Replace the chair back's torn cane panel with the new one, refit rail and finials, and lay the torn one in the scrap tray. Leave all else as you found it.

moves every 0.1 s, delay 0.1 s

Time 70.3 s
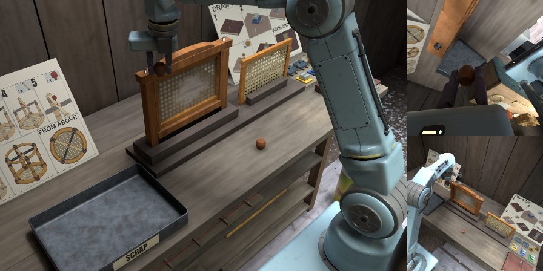C539 R483618451500600500600500504028e553558411

R530538468500510500500
R523550476500510500500
R515559484499510499500
R510562489499509499500
R508563493500508500500
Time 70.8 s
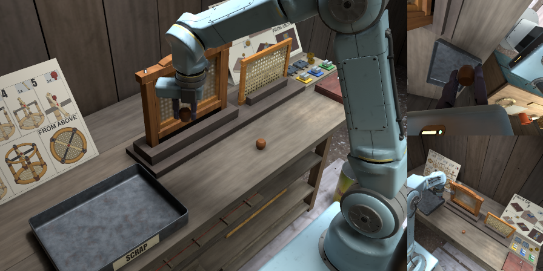C539 R494646439500600500599500485028e557555406

R508564492501508500500
R507562492501508500500e473514511
R507562493500508501500e470517512
R507557493500507501500
R506550494500507500500
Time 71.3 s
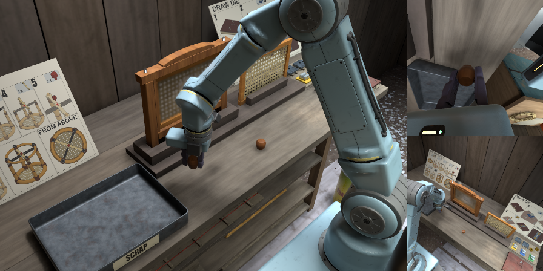C539 R498680435500600500596500471028e542563414

R504537495500505500500
R502525498
R501517499501501500500
R500512500
R500506500
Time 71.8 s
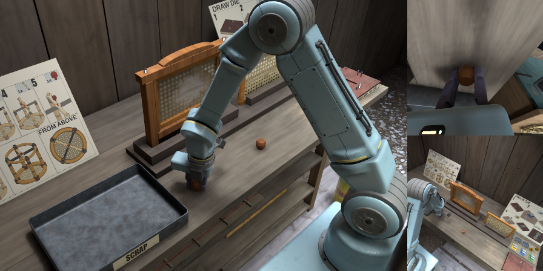C539 R499694433500600500594500466028e533570417

hold
hold
R500502500500500500514
hold
hold
hold
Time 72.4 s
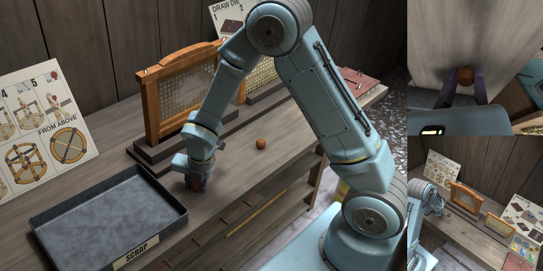C539 R499694433500600500594500466041e533571417

hold
hold
R501495500
R502486499
R504473501500501500500
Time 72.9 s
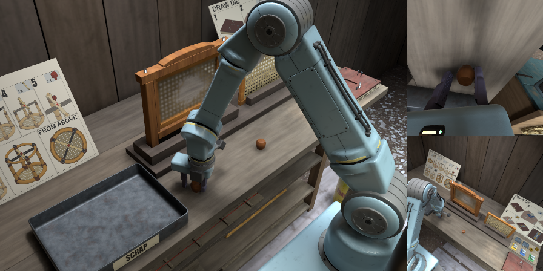C539 R499692433500600500594500466042e535569416

R505459505500502500500
R505448510499504500500
R505443516499507500500
R504442520500508500500
R504442520500508500500
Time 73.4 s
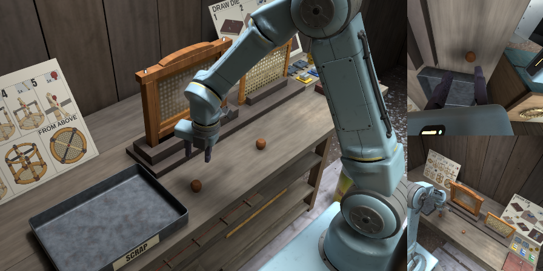C539 R502664439500600500590501457042e553557409

R504441521500508500500
R505441521500508500500
R504441522500508499500
R503441523499508499500
R500446528499509500500
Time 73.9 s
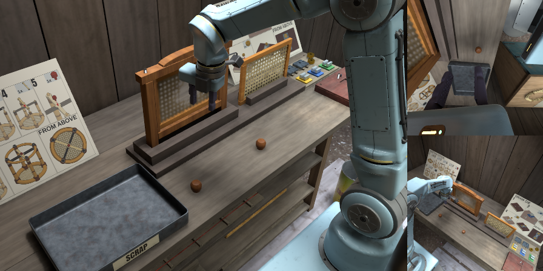C539 R505632451500600500582500443042e565552403

R495452536500510500500
R488464545500510500500
R481480552500510500500
R479493552500509499500e467522536
R479501546500507499500e468524534
